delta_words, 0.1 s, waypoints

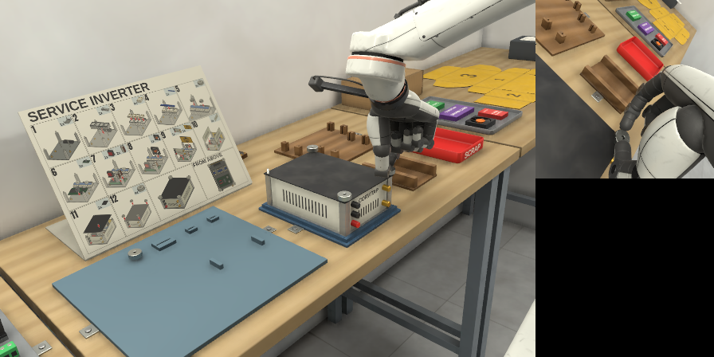R 208 426 921, 1 100 4, 52 -4 85, 6, tips 23 46 155, 28 84 159, 9 63 92, -15 60 82, -32 59 75. Base. Camera 512, -3 42 91, 100 7 0

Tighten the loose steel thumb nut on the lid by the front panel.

R down 1 tipaway 0 open 5t500495500i501503500m500500499r500500500l501500500 B500500500
